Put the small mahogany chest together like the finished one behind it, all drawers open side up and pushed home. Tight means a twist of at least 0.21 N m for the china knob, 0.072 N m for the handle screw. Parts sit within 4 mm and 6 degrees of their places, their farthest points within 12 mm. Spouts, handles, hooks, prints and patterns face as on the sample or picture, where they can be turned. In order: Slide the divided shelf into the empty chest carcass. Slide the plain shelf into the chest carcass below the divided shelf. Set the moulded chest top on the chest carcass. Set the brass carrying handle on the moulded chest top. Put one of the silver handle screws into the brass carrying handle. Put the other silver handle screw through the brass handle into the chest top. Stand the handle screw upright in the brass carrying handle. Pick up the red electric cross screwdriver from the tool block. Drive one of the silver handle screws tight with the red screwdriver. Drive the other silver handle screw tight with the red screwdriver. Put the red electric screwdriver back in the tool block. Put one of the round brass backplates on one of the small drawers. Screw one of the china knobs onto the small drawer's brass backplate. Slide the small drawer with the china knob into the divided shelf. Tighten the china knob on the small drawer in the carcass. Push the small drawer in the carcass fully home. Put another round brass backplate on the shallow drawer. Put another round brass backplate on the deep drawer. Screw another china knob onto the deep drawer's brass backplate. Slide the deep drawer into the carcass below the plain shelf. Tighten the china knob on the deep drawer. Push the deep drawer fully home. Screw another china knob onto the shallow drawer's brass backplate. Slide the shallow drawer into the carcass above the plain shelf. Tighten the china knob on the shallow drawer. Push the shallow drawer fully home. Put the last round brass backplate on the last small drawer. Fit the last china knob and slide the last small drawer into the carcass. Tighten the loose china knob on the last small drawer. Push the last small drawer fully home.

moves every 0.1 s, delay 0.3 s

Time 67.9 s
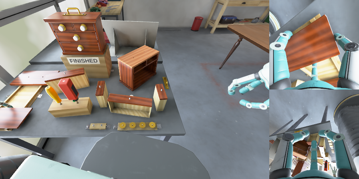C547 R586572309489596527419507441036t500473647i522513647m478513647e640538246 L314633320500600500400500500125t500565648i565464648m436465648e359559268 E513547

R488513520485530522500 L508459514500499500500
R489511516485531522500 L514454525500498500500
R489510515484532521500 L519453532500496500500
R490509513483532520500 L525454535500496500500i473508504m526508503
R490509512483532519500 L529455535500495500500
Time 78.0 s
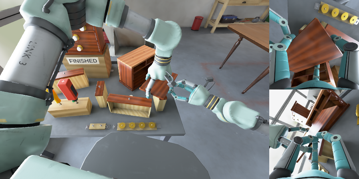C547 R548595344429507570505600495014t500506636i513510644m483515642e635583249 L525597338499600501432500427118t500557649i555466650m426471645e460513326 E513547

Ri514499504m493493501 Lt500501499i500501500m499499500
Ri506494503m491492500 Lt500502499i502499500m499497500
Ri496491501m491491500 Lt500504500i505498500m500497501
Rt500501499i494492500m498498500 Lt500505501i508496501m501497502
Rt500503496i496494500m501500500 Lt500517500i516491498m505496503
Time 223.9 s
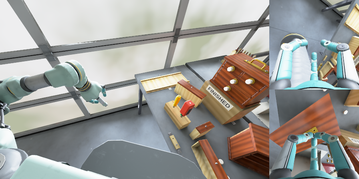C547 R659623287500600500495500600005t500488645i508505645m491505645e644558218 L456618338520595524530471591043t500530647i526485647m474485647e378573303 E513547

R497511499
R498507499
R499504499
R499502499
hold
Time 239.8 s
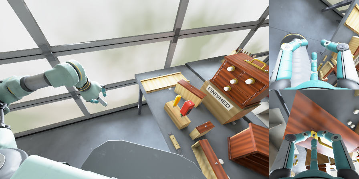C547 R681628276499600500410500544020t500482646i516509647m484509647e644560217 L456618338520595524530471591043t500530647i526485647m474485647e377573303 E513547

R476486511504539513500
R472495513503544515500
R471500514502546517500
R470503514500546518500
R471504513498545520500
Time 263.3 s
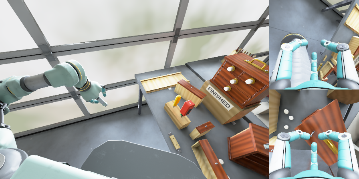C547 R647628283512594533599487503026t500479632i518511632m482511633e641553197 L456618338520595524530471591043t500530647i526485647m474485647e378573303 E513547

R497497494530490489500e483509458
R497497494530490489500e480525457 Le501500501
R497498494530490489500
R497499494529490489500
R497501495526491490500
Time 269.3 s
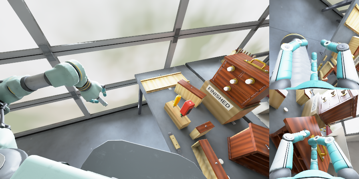C547 R654628280511538592588453508020t500478646i491495629m481511646e626572169 L456618338520595524530471591043t500530647i526485647m474485647e378573303 E513547

R501499505
R501499504
hold
hold
hold
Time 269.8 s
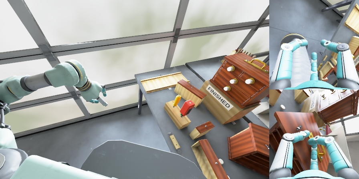C547 R657628283511538592588453508020t500478646i491495629m481511646e627572171 L456618338520595524530471591043t500530647i526485647m474485647e378573303 E513547

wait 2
R495495499
R491492498
R486490497
R483492496
R480496496
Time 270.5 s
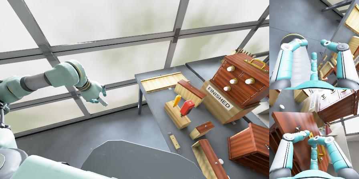C547 R656627283511538592588453508020t500478646i491495629m481511646e627572171 L456618338520595524530471591043t500530647i526485647m474485647e378573303 E513547

R480500496
R480502497
R481503497
R486502497
hold
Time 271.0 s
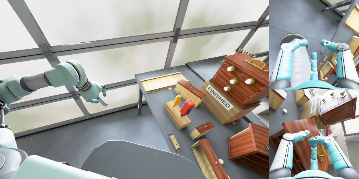C547 R650626282512538592588453508020t500478646i491495629m481511646e624573167 L456618338520595524530471591043t500530647i526485647m474485647e378573303 E513547

hold
hold
hold
Rt500505500m504497500
hold
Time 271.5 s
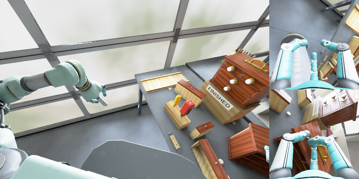C547 R646627281511538592588453508020t500478646i491495629m481511646e623575165 L456618338520595524530471591043t500530647i526485647m474485647e378573303 E513547

hold
Rm502499500
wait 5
R499503500
R498507500
R499509500
R499507500
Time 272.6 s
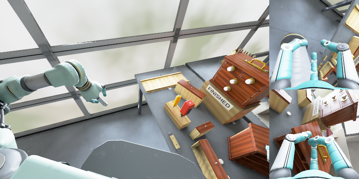C547 R646627281511538592588453508014t500483646i491495629m485508646e623575166 L456618338520595524530471591043t500530647i526485647m474485647e378573303 E513547

hold
hold
Rm496499501
Rm494497502
Rm493496502
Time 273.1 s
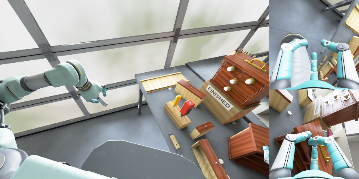C547 R646630282512537592588453508013t500483646i491495629m487510646e622577166 L456618338520595524530471591043t500530647i526485647m474485647e378573304 E513547

Rm491495502
Rm491495501
Rm491494501
Rt500506500m502493500
Rm506491500
Rm506491500
R499500499501501501500m508491498
Rm506494497
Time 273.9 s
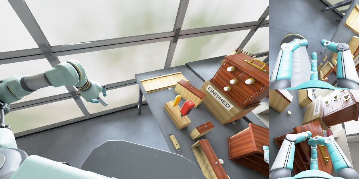C547 R646630282512538592588453508011t500486646i491495629m487507647e623577166 L456618338520595524530471591043t500530647i526485647m474485647e378573304 E513547

Rt500502500m504497496
Rt500504500m496502499
Rt500505499m491505500
Rm491504500
Rt500502498m490505500
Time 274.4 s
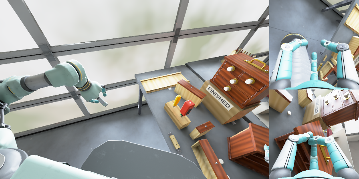C547 R646630282512537592588453507003t500488647i491494629m495502646e622578166 L456618338520595524530471591043t500530647i526485647m474485647e378573303 E513547

hold
Rt500497501m503497502
Rt500497501m507493500
Rm506491500
Rm506491500
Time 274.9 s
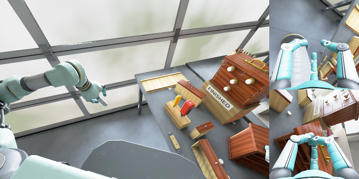C547 R646630282512537592588453507007t500491646i491495629m488509645e622578166 L456618338520595524530471591043t500530647i526485647m474485647e378573303 E513547

Rt500501499m501494501
R499497499t500504497m497497501
R499496499t500506497m492501501
R500494499t500506497m490502500
R500493499m491504500
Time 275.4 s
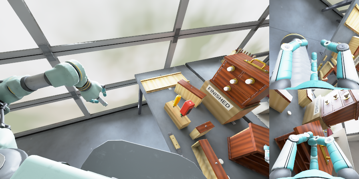C547 R646630282512537592588453507003t500487647i491495629m495502647e622578166 L456618338520595524530471591043t500530647i526485647m474485647e378573303 E513547

R499491500t500499501m495505499
R499490500t500497502m501503499
Rt500497502m504500500
Rm504499500
Rm503499500
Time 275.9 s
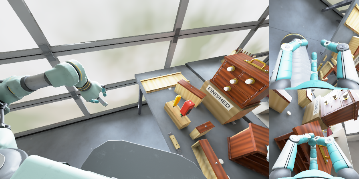C547 R646628282512537592588453507008t500491645i491495629m485507647e622576165 L456618338520595524530471591043t500530647i526485647m474485647e378573303 E513547

Rt500499500
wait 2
R499497499494500501500
R499495499488500502500
R499495500483499502500
R498496502483499502500
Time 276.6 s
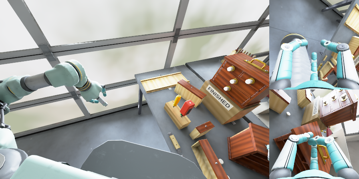C547 R646627282512538592588454507007t500488646i491495629m489506646e623575166 L456618338520595524530471591043t500530647i526485647m474485647e378573303 E513547

hold
R497498501494500501500
hold
hold
hold
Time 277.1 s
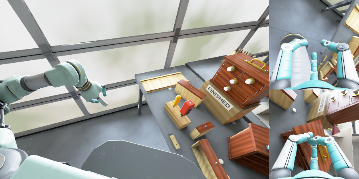C547 R645626282510555583589458517007t500488646i491495629m489506646e631557173 L456618338520595524530471591043t500530647i526485647m474485647e378573303 E513547

hold
R500499500t500494500m496503500
hold
Rt500496500m496502500
hold
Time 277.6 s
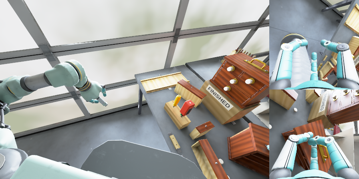C547 R645626282510556582589459517007t500488646i491495629m489506646e631557174 L456618338520595524530471591043t500530647i526485647m474485647e378573303 E513547

hold
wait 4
E492500
E470500
E437500
E402500
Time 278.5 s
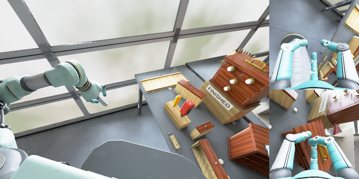C547 R645626282510556582589459517014t500483646i491495629m485509646e631557174 L455618338520595524529471591043t500530647i526485647m474485647e377573303 E513547

E375500
E361500
E363500
E381500
E412500
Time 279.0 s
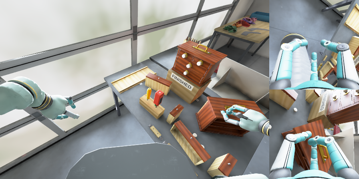C547 R605626343471556578572459556014t500483646i491495629m485509646e642557240 L411618306507595530485471594043t500530647i526485647m474485647e357573239 E486547

hold
hold
hold
hold
hold
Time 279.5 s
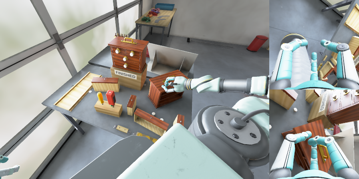C547 R545626378440556558540459582014t500483646i491495629m485509646e623557301 L386618260493595530445471578043t500530647i526485647m474485647e367573177 E460547

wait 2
R500502499
R499506499
R499508499
R500508499
R500506499
R500505499
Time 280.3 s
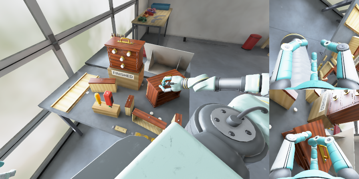C547 R544628378440556557540459582014t500483646i491495629m485509646e623559302 L386618260493595530445471578043t500530647i526485647m474485647e367573176 E460547

hold
hold
hold
Rm499499501
Rt500499501m498498501
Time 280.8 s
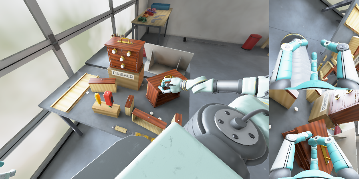C547 R544630378440556557540459582013t500484646i491495629m485509646e622561302 L386618260493595530445471578043t500530647i526485647m474485647e367573176 E460547

hold
Rm497497501
hold
Rt500505501m507495500
R501501499t500508500m508494500
Rt500509499m508493499
Rt500506498m508493497
Rt500502498m506493496
Rt500496499m500498497
Rt500491499m494502499
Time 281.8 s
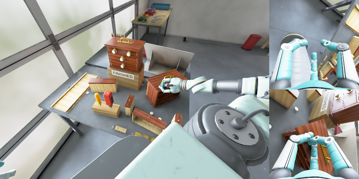C547 R544631378440556557540459582003t500491647i491495629m493505648e622561302 L386618260493595530445471578043t500530647i526485647m474485647e367573176 E460547

Rt500489500m494503501
Rt500493501
Rt500497503m498502501
Rt500502504
Rt500508502m500501501
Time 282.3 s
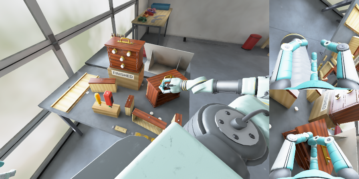C547 R544631378440556557540459582008t500485644i491494629m491504645e622561302 L386618260493595530445471578043t500530647i526485647m474485647e367573176 E460547

Rt500511499
Rt500511496
Rt500500498m499500500
Rt500494500m498500500
Rt500493501m497500501
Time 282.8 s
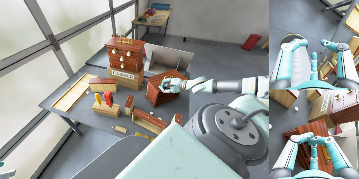C547 R544631378440556557540459582002t500494646i490495629m491506646e622561302 L386618260493595530445471578043t500530647i526485647m474485647e367573176 E460547

R500497499m496500501
R500495499t500496501m495500501
R500493499m496500501
R500491499m498501501
R500486498t500501500m502500500
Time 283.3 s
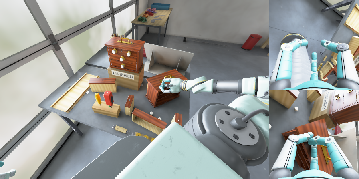C547 R544631378440556557540459582008t500487646i491495629m489506647e622560302 L386618260493595530445471578043t500530647i526485647m474485647e367573176 E460547

R500480498t500501500
R500474498m503500499
R501470499
R500469499
R500469499
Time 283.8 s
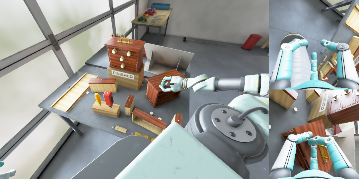C547 R544626378440556557540459582009t500486647i491495629m488506647e623555302 L386618260493595530445471578043t500530647i526485647m474485647e367573176 E460547

R499474499
R500483499
R500492499
hold
hold
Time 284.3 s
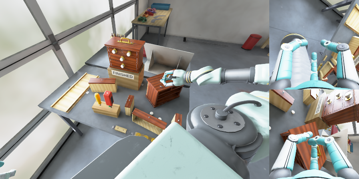C547 R544614378440556557540459582008t500486647i491495629m489506647e622544301 L386618260493595530445471578043t500530647i526485647m474485647e367573176 E460547

Rt500497500m496502500
hold
Rt500497500m496502500
hold
hold
hold
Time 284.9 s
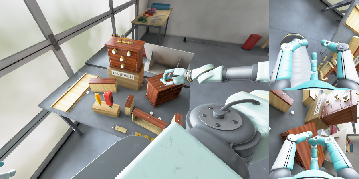C547 R544613378440556557540459582014t500483647i491495629m485508647e622544301 L386618260493595530445471578043t500530647i526485647m474485647e367573176 E460547

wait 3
R502509499500496500500
R503520500500491500500
R504529500500488500500
R504531500500488500500
R503527500
R502521499501496500500
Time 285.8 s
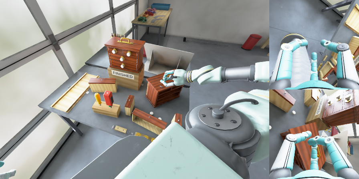C547 R545619378436556552533459585014t500483647i491495629m485509647e621545305 L386618260493595530445471578043t500530647i526485647m474485647e367573176 E460547

R500512498
hold
R500500498
hold
hold
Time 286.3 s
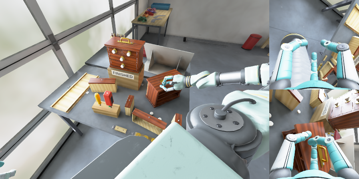C547 R545627378432555548527458587014t500483647i491495629m485509647e620550307 L386618260493595530445471578043t500530647i526485647m474485647e367573176 E460547

R502502497
R503506495
R503508495
R502507496
R501504498
hold
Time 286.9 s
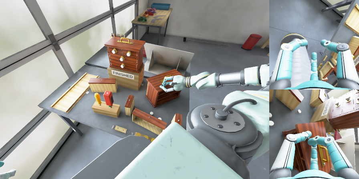C547 R546629378432555548527458587014t500483647i491495629m485509647e620551307 L386618260493595530445471578043t500530647i526485647m474485647e368573176 E460547

hold
hold
Rt500500499
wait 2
Rm498499501
Rt500502501m501497500
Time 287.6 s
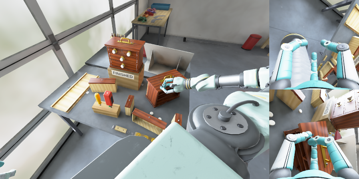C547 R546630377432555548528458587013t500484645i491495629m486509646e620552307 L386618260493595530445471578043t500530647i526485647m474485647e367573176 E460547

hold
Rm501496500
Rm501497500
Rt500500501m501497500
Rt500501501m502498500
hold
Rm501501501
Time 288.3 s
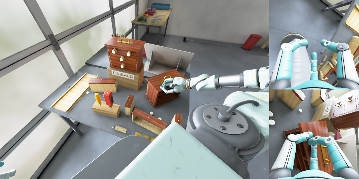C547 R546630377432555548528458587009t500486646i491495629m489505646e620552307 L386618260493595530445471578043t500530647i526485647m474485647e367573176 E460547

Rm502501500
Rm502501500
Rm503500499
Rm502499499
Rm500499499
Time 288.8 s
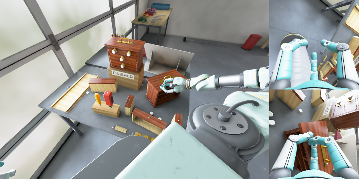C547 R546630377432555548528458587007t500487647i491495629m490507647e620552307 L386618260493595530445471578043t500530647i526485647m474485647e367573176 E460547

Rm498499500
Rm497498500
Rm496497501
hold
hold
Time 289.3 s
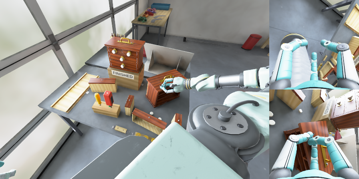C547 R546630377432555548528458587007t500487647i491495629m490506646e620552307 L386618260493595530445471578043t500530647i526485647m474485647e367573176 E460547

R500497499m499499500
R500495499t500501500m500499500
R498493501t500501501m501500500
R496493503m503501500
R493493506m502501500
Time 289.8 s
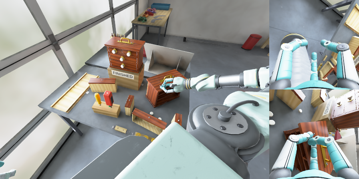C547 R546630377432556548527458587008t500488647i491495629m488505647e620552307 L386618260493595530445471578043t500530647i526485647m474485647e367573176 E460547

R492495507
R491495508
R491496509m499500500
R491496509
R491496508
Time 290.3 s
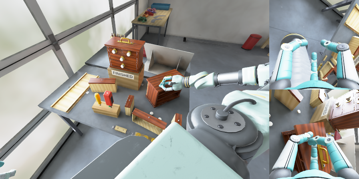C547 R544628380432555548527458587006t500488648i491495629m490506647e619551310 L386618260493595530445471578043t500530647i526485647m474485647e367573176 E460547

R493497505
hold
hold
hold
R501495499501496496500t500489499i512507503m498501492
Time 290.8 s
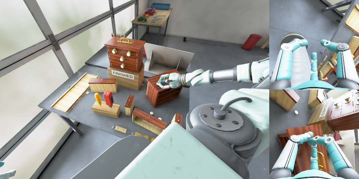C547 R541627383432556548527458587007t500488648i491495629m490506647e617551313 L386618260493595530445471578043t500530647i526485647m474485647e368573176 E460547

R501491499503492492500t500482494i524514504m496503486e492480510
R500488499504488488500t500483487e489471513
R499488499505486487500t500489486m496502493
R500487499505485486500t500497491
R501488499505485485500t500503496
R501488498506484484500t500506499
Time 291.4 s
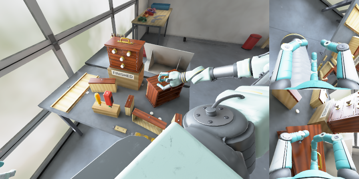C547 R541625383434561543513453587024t500470636i513507632m487508633e614543316 L386618260493595530445471578043t500530647i526485647m474485647e367573176 E460547

R501489496506484484500t500506500
R503491495506483484500t500505500
R504493494506483484500t500505500
R505495493505483484500t500507500
R506497492506484484500t500503499i497498498m503498498
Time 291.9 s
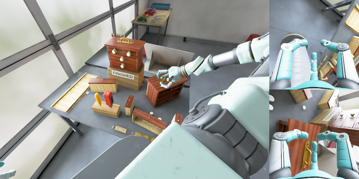C547 R541621382440572534482446582023t500476633i515508633m485509632e607529321 L386618260493595530445471578043t500530647i526485647m474485647e368573176 E460547

R508498491506484484500t500501500i500500499m500500501
R508499491506484484500t500501499i498499499m502499499
R509499491506483484500t500500501i501501501m499501501
R508500491506483484500t500502500
R508499491505485485500
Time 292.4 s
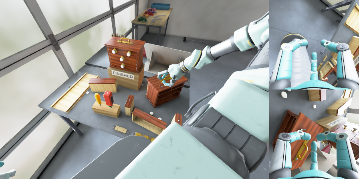C547 R544620380451583527451448570017t500481632i514508632m486508632e599518325 L386618260493595530445471578043t500530647i526485647m474485647e368573176 E460547

R507499491505487486500t500501500
R505499493503490490500
hold
hold
hold
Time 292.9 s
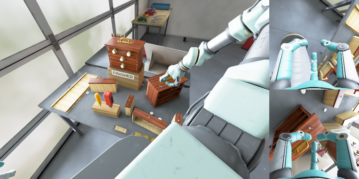C547 R548621377463590525429456554017t500483632i514508632m486509633e589509328 L386618260493595530445471578043t500530647i526485647m474485647e368573176 E460547

hold
hold
Rt500509504i492495501m508495501
Rt500513504i492495502m508495502
Rt500519494i492495501m508495501
